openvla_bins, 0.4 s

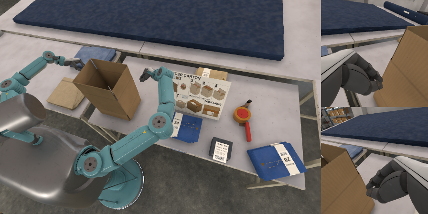R -115 -169 972, -69 42 59, 7 -77 63, 0, tips 15 41 124, 22 51 125, 4 50 124. L -538 -252 1121, 63 74 25, -57 65 -50, 0, tips 15 -41 124, 21 -51 125, 4 -49 125. Base. Camera 1850, -11 -49 -87

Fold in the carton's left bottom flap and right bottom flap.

110 134 119 196 120 68 0 128 128 128 128 128 128 128 128 128 127 134 105 205 171 150 0 128 128 128 128 128 128 128 128 128 128 128 128
